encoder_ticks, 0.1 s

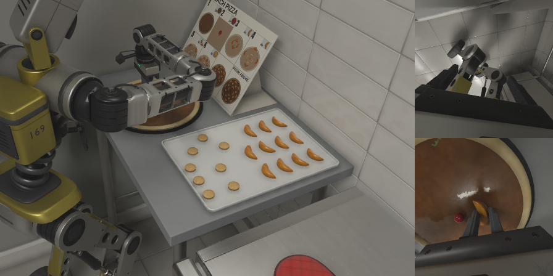R joints 82 18 -80 94 83 -98 104, 431 -28 886, 0 0 -100, 50 87 0, 22. L joints -23 17 -11 132 26 -103 59, 212 164 682, -6 -23 -97, 59 -79 16, 110. Torso joints 345. Base. Camera -603 -869 1722, 68 39 -62, 52 -85 4
2975,2258,1135,3118,2987,937,3235,22,1785,2244,1922,3547,2339,877,2724,110,345,0,0,2048

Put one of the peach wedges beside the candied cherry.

2975,2258,1135,3119,2987,937,3235,40,1785,2244,1922,3547,2339,877,2724,110,345,0,0,2048
